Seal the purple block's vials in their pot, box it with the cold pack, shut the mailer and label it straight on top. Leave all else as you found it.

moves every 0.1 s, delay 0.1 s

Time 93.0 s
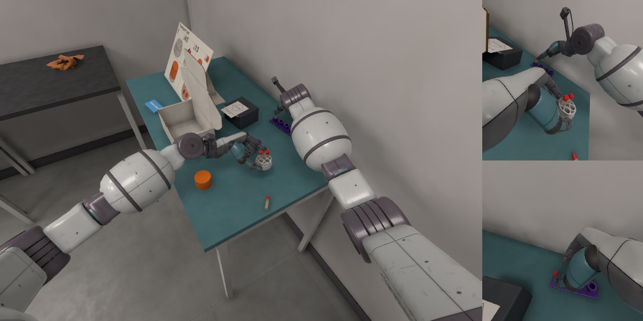C548 R546647458463582544577500564018t522531653i523585655m508554593e576617305 L520645381580550468463500407032t522478653i522408654m509444578e390625289 E507548

R494515508t500504499i500497499m500500499
R495511505t500501500i500499500m500501500
R497505502t500501500m500501500
Rt500504499i500496499m500500498
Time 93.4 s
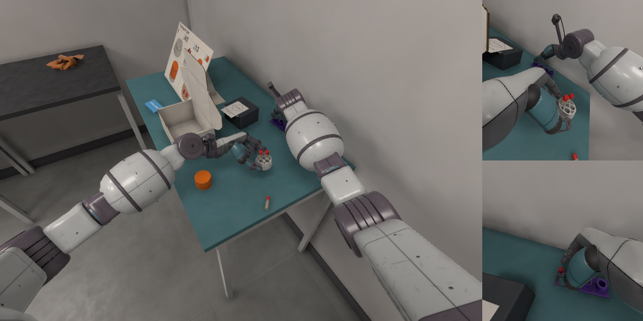C548 R544653461463582544577500564012t522535653i523582654m509554592e572615307 L521645381580550468463500407032t522478653i522408654m509444578e391624289 E507548

Rt500499500i500499500m500499500
Rt500501500i500499500
Rt500503500i500497500m500500499
Rt500501500i500499500m500500501
Rt499503501i500497501
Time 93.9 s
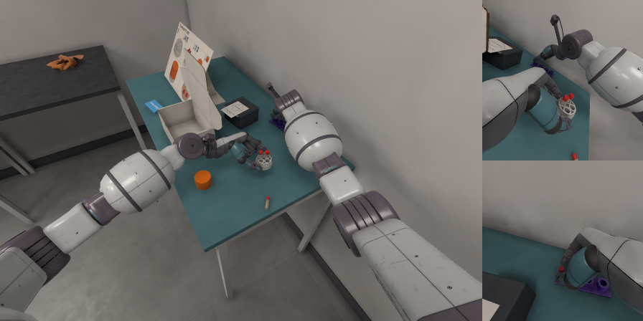C548 R543654461464582544577500563010t522537653i523580654m509554592e572615308 L521645381580550468463500407032t522478653i522408654m509444578e391625289 E507548

Rt499503501i500498501
Ri501496500
Rt500506500i501494500
Rt500506500i500494500 Lt502465491
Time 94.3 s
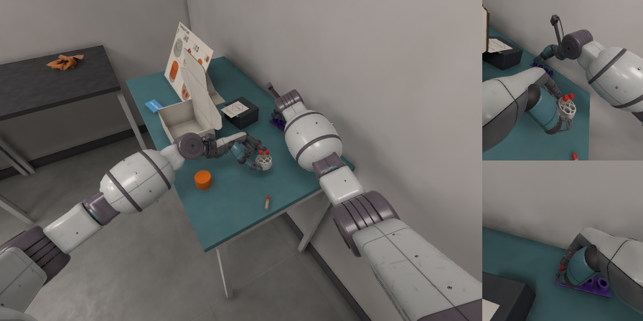C548 R544654461464582544577500563005t521540654i524577655m509554593e572615308 L521645381580550468463500407032t522478653i522408654m509444578e391625289 E507548

Rt500506500i500495500
Rt500502499i500497499
Rt501506498i501494498m500500498
Rt501510496i502490496m500499496
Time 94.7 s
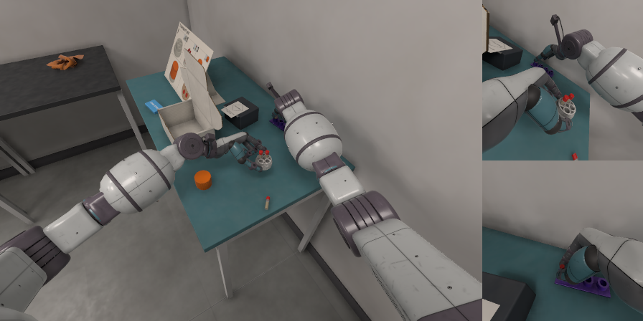C548 R544654461464582544577500563000t521543654i524573655m509554593e572615308 L521645381580550468463500407032t521478653i522408654m509444578e391625289 E507548

R500494501t502512496i502489496
R500482501m500500496
R500472498t501511497m500500496e509497501
R498469491500498500500m500500496
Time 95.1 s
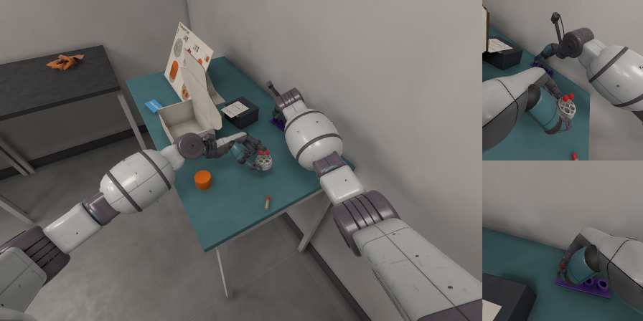C548 R544649462464582545577500563000t521545653i524572655m509554588e573614308 L521645381580550468463500407032t521478653i522408654m509444578e390624289 E507548

R494472479499495500500m500500496
R491472465500492500500
R488471453500490500500t502511497i501490497m500500496e533518474
R486471445499488501500e540515472
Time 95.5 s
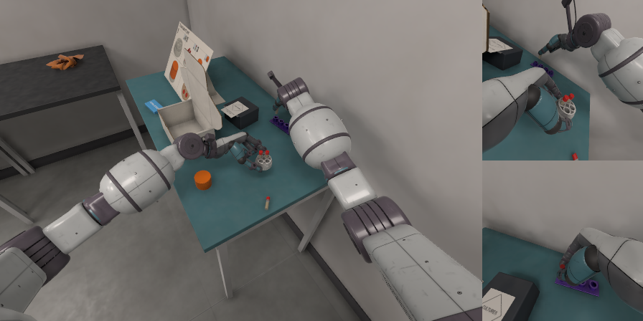C548 R542638453462582543574499568000t520545653i524572655m509554584e579618303 L521645381580550468463500407032t521478653i522408654m509444578e390624288 E507548

R484469442499486501500t503511497m500501497e539512473
R484473439499486501500e534512472
R482477438499486501500e530512471
R482480437499486501500m500501498e529510471
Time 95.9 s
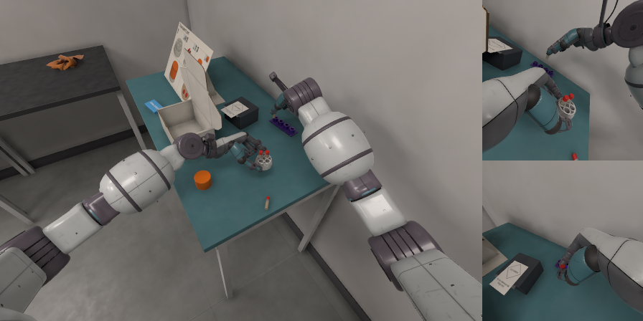C548 R535626427455582535560499580000t521545653i524572655m509555580e596625289 L520645381580550468463500407032t521478653i522408654m509444578e390624289 E507548

R482486435499485501500
R483492434498485500500
R482496435498486501500
R482498437499487501500e523507469
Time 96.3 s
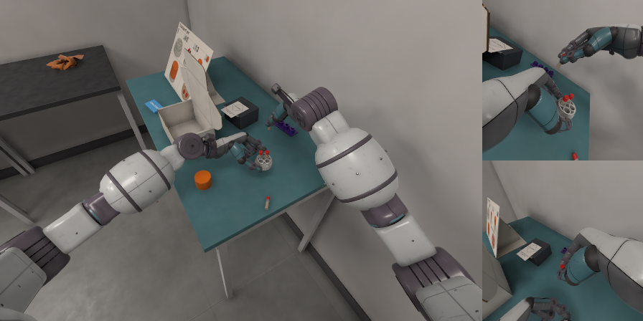C548 R528621404450582527546499589000t521545653i524572655m509555578e604629280 L520645381580550468463500407032t521478653i522408654m509444578e390625289 E507548

R484502444499488501500
R488505456499490501500
R492511472498493501500
R496518487
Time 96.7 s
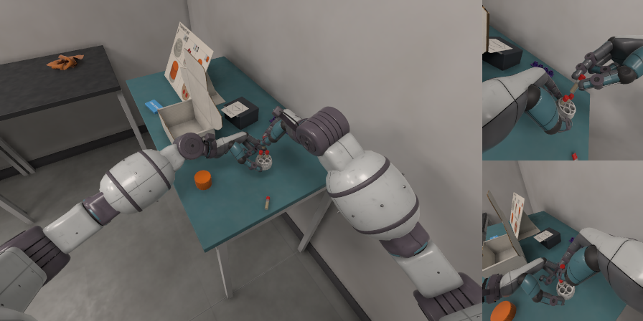C548 R522621381446582519532499595000t521545653i524572655m509555578e612632268 L520645381580550468463500407032t521478653i522408654m509444578e390625289 E507548

R499518496
R500511500
hold
hold
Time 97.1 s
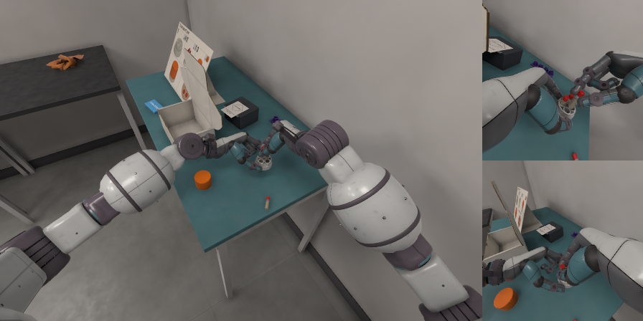C548 R521627377445582516529500596000t521545653i524572655m509555578e613634263 L521645381580550468463500407032t521478653i522408654m509444578e390624289 E507548

hold
R500506499503500501500
R500510498505500502500
R501514497504500502500
